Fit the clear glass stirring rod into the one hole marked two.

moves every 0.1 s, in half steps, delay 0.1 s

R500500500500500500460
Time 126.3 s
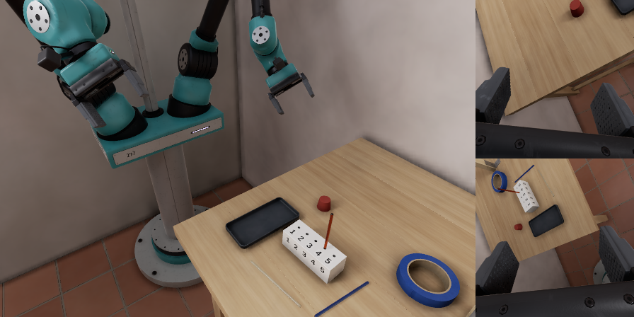C535 R445562380552576462415545474094 L543601460540565436415553501094

R512512495500498503460 L503502492498496504500
R529530488498494507460 L507508478497492508500
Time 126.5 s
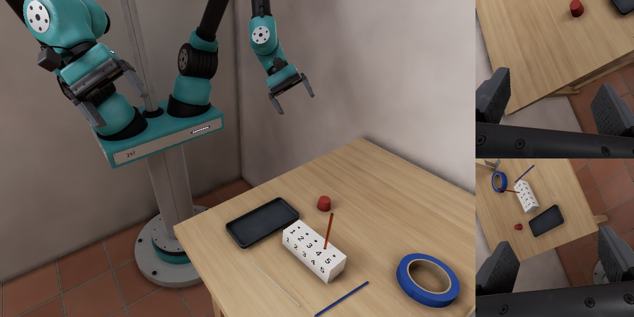C535 R446562380552576462415545474087 L543601460540565436415553500094

R548550479498488513460 L512514463493488514500
R561564473498484515460 L514516456490484516500
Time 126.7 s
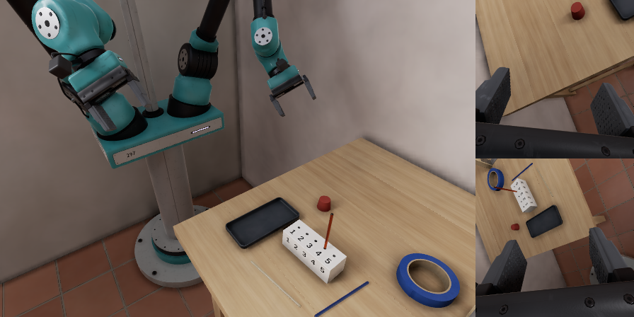C535 R451567377550579464414541469065 L544602455540566436412548495094

R573576468498482515467 L519520446489478521500
R576582465496482517500 L519522437489476523500
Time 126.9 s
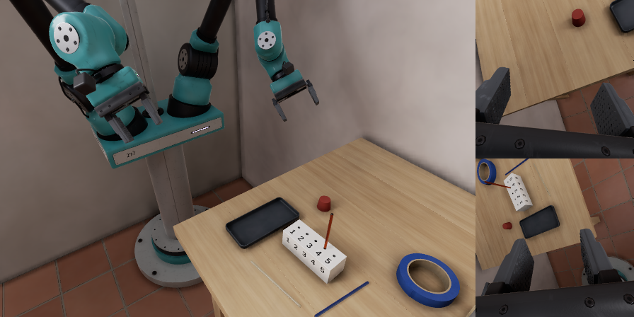C535 R459576374547581466414535463047 L546604450540566437410541485094

R577582467495484515500 L521524433487476525500
R579584465495484515500 L523524429484474525500
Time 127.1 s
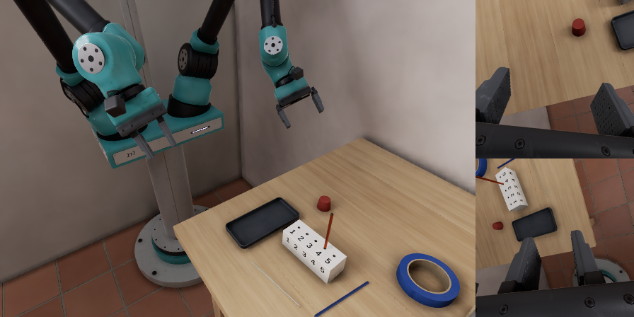C535 R468585370544584468414529457032 L548607442540567438408531475094

R579582465495484515500 L523524429483474526500
R579582465493484514500 L523524429483474526500
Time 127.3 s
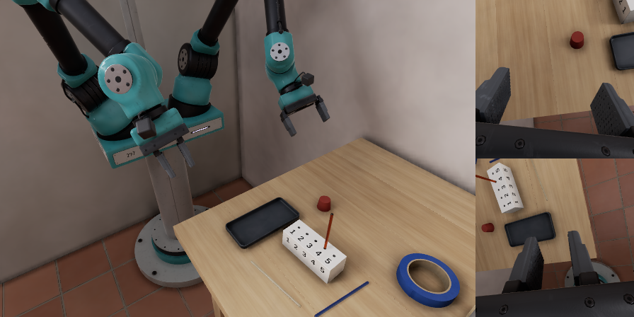C535 R476594366541586469416523452032 L551610434539567437409520465094

R579582465495484512500 L521524430483474526500
R577582464494486511500 L521524430484474525500
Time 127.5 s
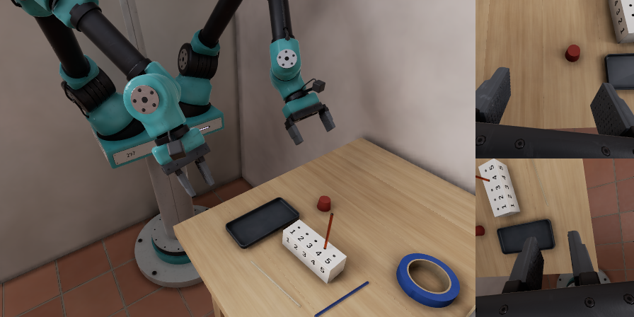C535 R483601364539587469417519447032 L553612429539567437411512457094

R577582464492488512500 L521522433484476525500
R579584462491488511500 L519520437483480523500
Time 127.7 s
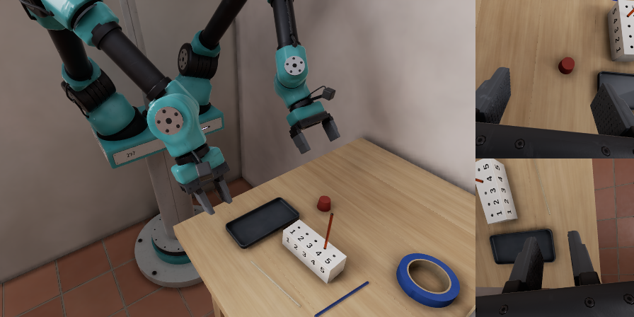C535 R493612359536588469420512442032 L556615419539567437416498446094

R574578466491488511500 L518518444484482522500
R569570469491490508500 L514516453487484519500
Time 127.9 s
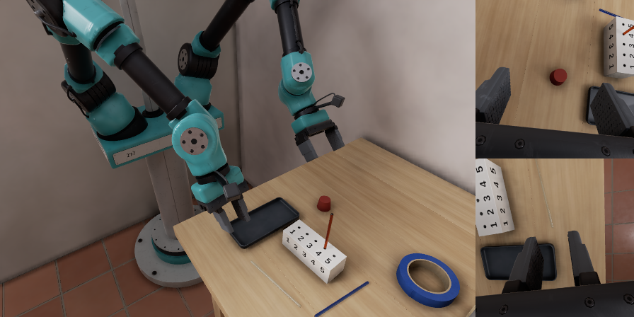C535 R501621355533589468422507438032 L558617413538567436420488441094

R560560474493492507500 L514512461489488515500
R545548479493494507500 L511508467491490514500
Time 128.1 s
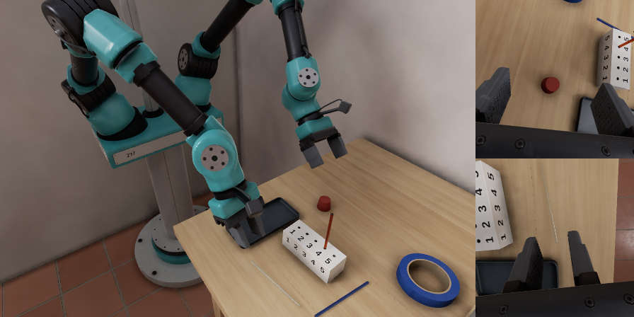C535 R506627353532589467424504436032 L559618410537566435424482438094

R532532485 L506506476492494509500
R516516491497498500500 L505502488496498504500
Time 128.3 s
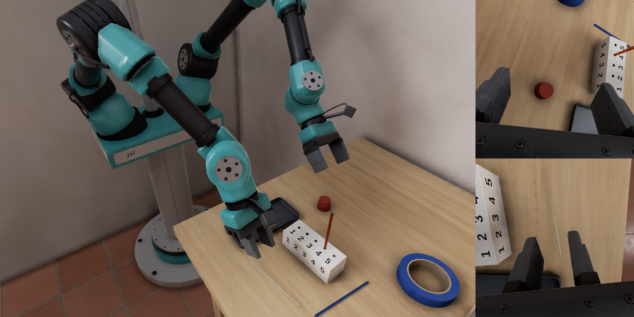C535 R511632351531589466425501434032 L560619406536566434427476436094

L502502496
R501500499
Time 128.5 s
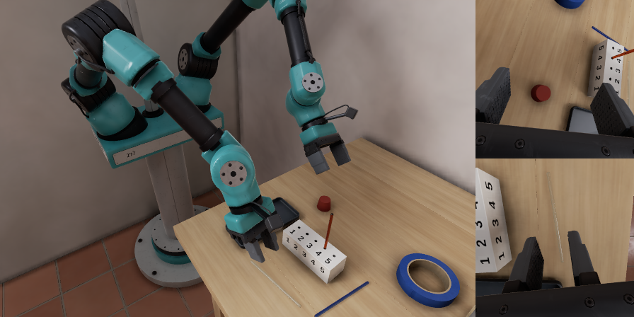C535 R512633350531588465425500434032 L560620405536566433427475436094

L499500499
R500500500
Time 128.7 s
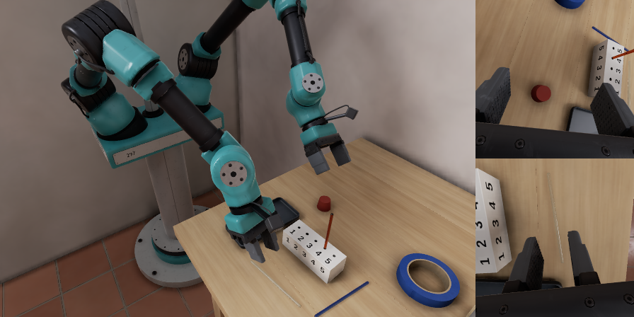C535 R512633350531588465425500434032 L560620405536566433427475436094

hold
R499514501
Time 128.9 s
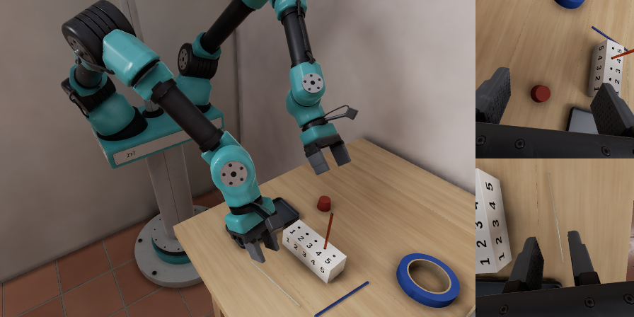C535 R512633350531588465425500434032 L560620405536566433427475436094

R499536501
R499552501
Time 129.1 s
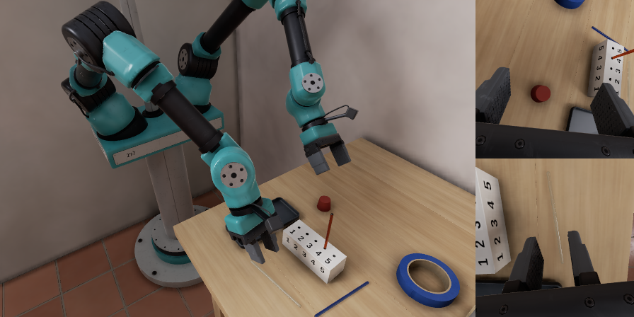C535 R512637350531588465425500434032 L560620405536566433427475436094

R500554503
R500550503
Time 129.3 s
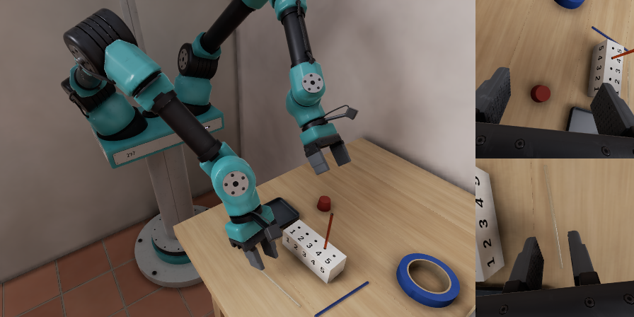C535 R512642351531588465425500434032 L560620405536565433427475436094

R500542500
R500530500
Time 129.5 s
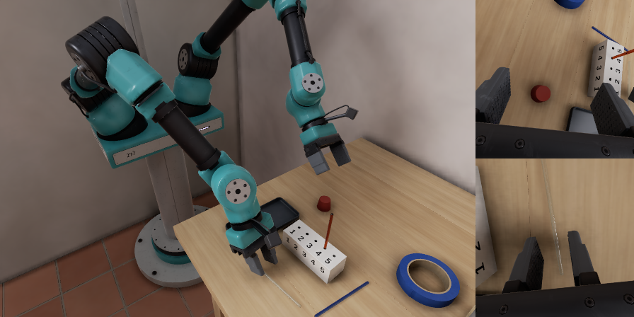C535 R512647351531588465425500434032 L560620405536565433427475436094

R500520500
R500512500
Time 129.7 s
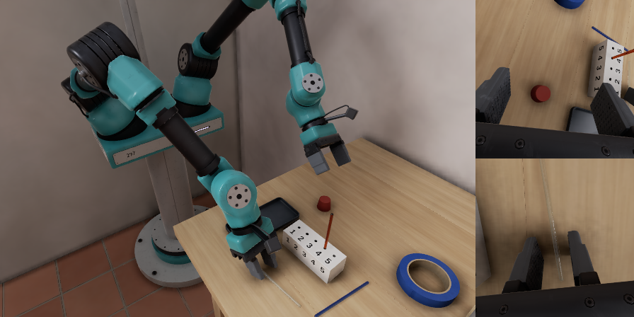C535 R512649351531588465425500434032 L560620405536565433427475436094

hold
hold
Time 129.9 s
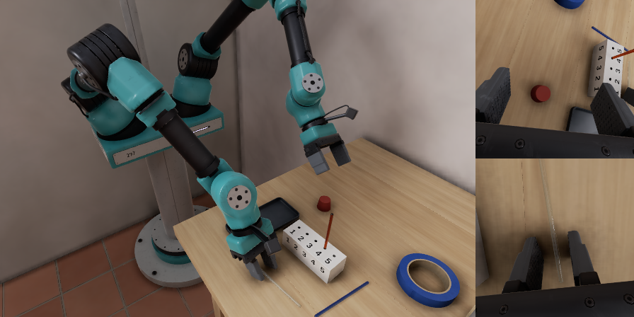C535 R512650351531588465425500434032 L560620405536565433427475436094

R500502500500502500468
R500500500
R500498500
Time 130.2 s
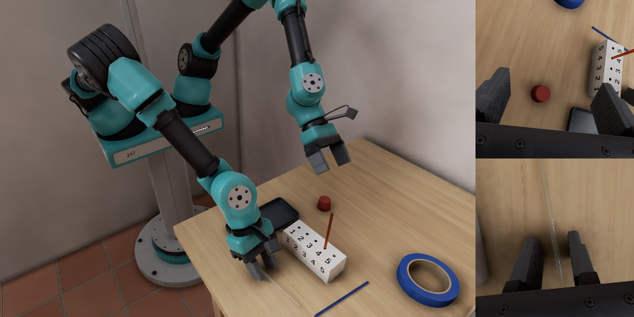C535 R512650351531588465425500434027 L560620405536565433427475436094

hold
hold
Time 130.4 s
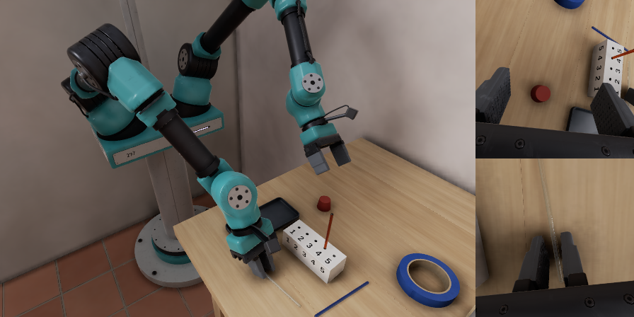C535 R512649351531588465425500434008 L560620405536565433427475436094

hold
hold
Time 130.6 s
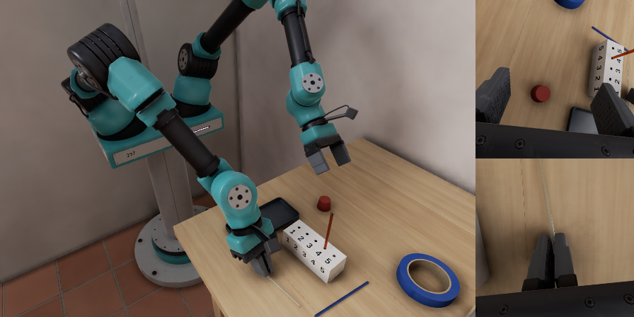C535 R512649351531588465425500434005 L560620405536565433427475436094

hold
R504482504504506496500
R509464510510516494500
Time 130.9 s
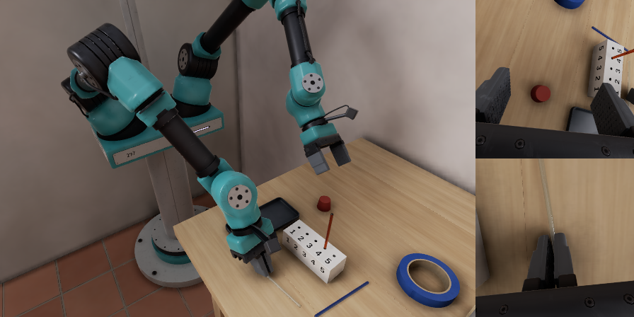C535 R512649351531588465425500434005 L560620405536565433427475436094

R519456518519530486500
R527460524527540479500
